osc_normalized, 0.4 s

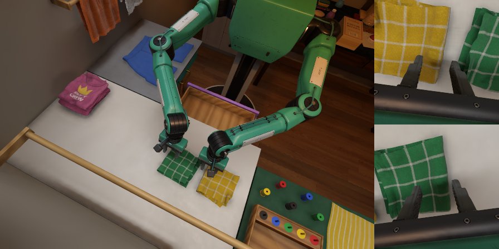R 787 -154 853, 19 0 -98, -9 -100 -2, 50. L 781 28 845, 17 6 -98, -6 -100 -7, 45. Base. Camera 1068 -25 1664, -48 -13 -87, -42 91 9

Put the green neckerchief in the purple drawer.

[0.001, -0.003, -0.001, 0.000, 0.000, 0.000, 0.10, 0.072, -0.001, -0.016, -0.005, 0.003, 0.031, 0.19, 0.000, 0.000, 0.000]
